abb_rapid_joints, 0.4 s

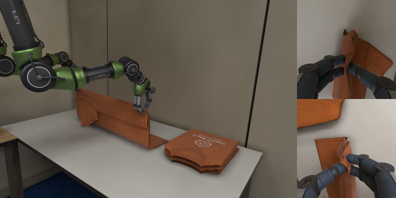R joints 8 6 94 12 -53 164, 604 -273 217, 15 1 -99, -98 -9 -15, 0, tips 0 -6 142, 12 9 144, -12 8 144. L joints 18 0 101 12 -54 164, 548 348 217, 15 2 -99, 98 9 15, 0, tips 0 8 143, 12 -9 144, -12 -9 144. Torso joints 791. Base. Camera -35 -1009 510, 65 72 -24, 75 -66 4
T_ROB_R: MoveAbsJ [8.3,6.5,93.7,12.5,-52.9,163.5], vmax, fine, tool0;
T_ROB_R: g_MoveTo 0.0;
T_ROB_R: Set_thumb [0.0,-6.3,142.0];
T_ROB_R: Set_index [11.5,8.6,144.2];
T_ROB_R: Set_middle [-11.5,8.3,144.2];
T_ROB_L: MoveAbsJ [17.8,-0.1,101.3,11.6,-53.6,164.4], vmax, fine, tool0;
T_ROB_L: g_MoveTo 0.3;
T_ROB_L: Set_thumb [0.0,8.3,142.5];
T_ROB_L: Set_index [11.5,-9.0,144.4];
T_ROB_L: Set_middle [-11.5,-9.3,144.1];
Set_torso [791.1];
Set_base [0.0,0.0,0.0];

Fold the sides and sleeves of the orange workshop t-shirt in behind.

T_ROB_R: MoveAbsJ [7.4,11.5,91.6,11.9,-53.7,164.9], vmax, fine, tool0;
T_ROB_R: Set_thumb [0.0,16.7,127.5];
T_ROB_R: Set_index [11.5,-9.8,134.9];
T_ROB_R: Set_middle [-11.5,-10.1,135.0];
T_ROB_L: MoveAbsJ [16.9,5.0,99.8,10.8,-55.3,166.0], vmax, fine, tool0;
T_ROB_L: g_MoveTo 0.0;
T_ROB_L: Set_thumb [0.0,-15.6,127.6];
T_ROB_L: Set_index [11.5,10.7,134.5];
T_ROB_L: Set_middle [-11.5,9.5,135.1];
